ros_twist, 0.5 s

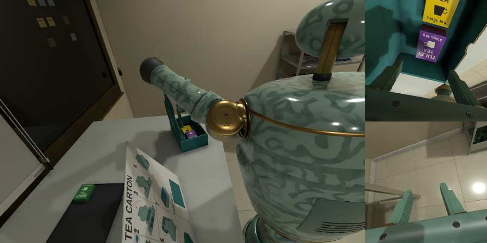R 476 -190 130, 64 15 -75, 2 -98 -18, 50. L 401 354 114, -37 -7 -93, 30 -95 -4, 84. Base. Camera -366 322 631, 84 8 -54, 1 -99 -13

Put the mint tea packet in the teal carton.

right_twist: {linear: {x: 0.000, y: 0.000, z: 0.000}, angular: {x: 0.00, y: 0.00, z: 0.00}}
right_gripper: {position: 0.050}
left_twist: {linear: {x: -0.011, y: -0.001, z: 0.270}, angular: {x: 0.00, y: 0.00, z: 0.00}}
left_gripper: {position: 0.084}
cmd_vel: {linear: {x: 0.000, y: 0.000}, angular: {z: 0.000}}
